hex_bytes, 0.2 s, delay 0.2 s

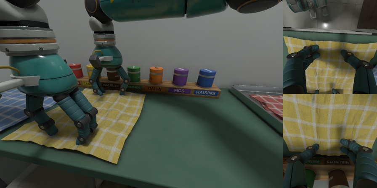R -103 165 343, -1 100 1, -100 -1 9, 54, tips 0 -37 146, 12 34 147, -12 35 147. L -146 165 159, 2 100 -1, -98 2 19, 55, tips 0 37 146, 12 -35 147, -12 -34 147. Base. Head -3 27. Camera 182, 0 45 89, 100 0 0

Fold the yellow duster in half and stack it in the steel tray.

800800800800800800CD68009267C28007C17D58007D47D7800800800800800800C4F8007FB80480081B801800800800800800800800800
